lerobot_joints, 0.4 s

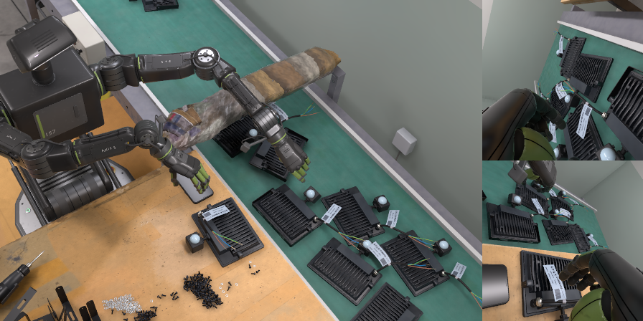R joints 110 -11 -87 57 83 -64 21, 540 204 890, 18 -7 -98, 65 76 7, 65, tips 15 9 125, 21 88 126, 4 89 125, -12 88 122, -27 89 109. L joints 109 61 -116 62 80 -37 -7, 639 565 782, 20 43 -88, -97 17 -14, 24, tips 15 -20 124, 15 -75 126, 7 -44 75, -10 -40 66, -21 -39 60. Torso joints 161. Camera 1385 -316 2331, -46 39 -80, 58 81 6
{"right_j1.pos": 109.7, "right_j2.pos": -11.0, "right_j3.pos": -87.2, "right_j4.pos": 57.0, "right_j5.pos": 83.0, "right_j6.pos": -64.2, "right_j7.pos": 20.9, "right_grip.pos": 67, "right_thumb_x.pos": 14.9, "right_thumb_y.pos": 8.9, "right_thumb_z.pos": 124.8, "right_index_x.pos": 20.9, "right_index_y.pos": 87.7, "right_index_z.pos": 125.8, "right_middle_x.pos": 4.2, "right_middle_y.pos": 89.1, "right_middle_z.pos": 125.1, "right_ring_x.pos": -12.1, "right_ring_y.pos": 88.2, "right_ring_z.pos": 121.9, "right_little_x.pos": -27.0, "right_little_y.pos": 89.2, "right_little_z.pos": 109.1, "left_j1.pos": 108.5, "left_j2.pos": 60.5, "left_j3.pos": -116.0, "left_j4.pos": 62.2, "left_j5.pos": 80.2, "left_j6.pos": -37.1, "left_j7.pos": -6.7, "left_grip.pos": 25, "left_thumb_x.pos": 15.3, "left_thumb_y.pos": -20.2, "left_thumb_z.pos": 124.3, "left_index_x.pos": 15.5, "left_index_y.pos": -74.9, "left_index_z.pos": 125.6, "left_middle_x.pos": 6.5, "left_middle_y.pos": -43.9, "left_middle_z.pos": 74.7, "left_ring_x.pos": -9.8, "left_ring_y.pos": -40.0, "left_ring_z.pos": 66.2, "left_little_x.pos": -21.5, "left_little_y.pos": -39.2, "left_little_z.pos": 59.7, "t1.pos": 161.1}

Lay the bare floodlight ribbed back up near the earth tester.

{"right_j1.pos": 108.6, "right_j2.pos": -10.5, "right_j3.pos": -87.4, "right_j4.pos": 52.9, "right_j5.pos": 81.4, "right_j6.pos": -65.0, "right_j7.pos": 31.8, "right_grip.pos": 67, "right_thumb_x.pos": 15.3, "right_thumb_y.pos": 6.7, "right_thumb_z.pos": 124.8, "right_index_x.pos": 20.9, "right_index_y.pos": 86.2, "right_index_z.pos": 125.8, "right_middle_x.pos": 4.2, "right_middle_y.pos": 87.0, "right_middle_z.pos": 125.4, "right_ring_x.pos": -12.2, "right_ring_y.pos": 87.4, "right_ring_z.pos": 121.9, "right_little_x.pos": -27.0, "right_little_y.pos": 89.2, "right_little_z.pos": 109.1, "left_j1.pos": 112.4, "left_j2.pos": 63.9, "left_j3.pos": -108.3, "left_j4.pos": 67.6, "left_j5.pos": 95.4, "left_j6.pos": -46.6, "left_j7.pos": -29.0, "left_grip.pos": 14, "left_thumb_x.pos": 15.3, "left_thumb_y.pos": -29.6, "left_thumb_z.pos": 122.8, "left_index_x.pos": 15.5, "left_index_y.pos": -62.5, "left_index_z.pos": 124.0, "left_middle_x.pos": 6.5, "left_middle_y.pos": -43.9, "left_middle_z.pos": 73.7, "left_ring_x.pos": -9.8, "left_ring_y.pos": -40.2, "left_ring_z.pos": 64.7, "left_little_x.pos": -20.5, "left_little_y.pos": -39.2, "left_little_z.pos": 59.7, "t1.pos": 161.1}
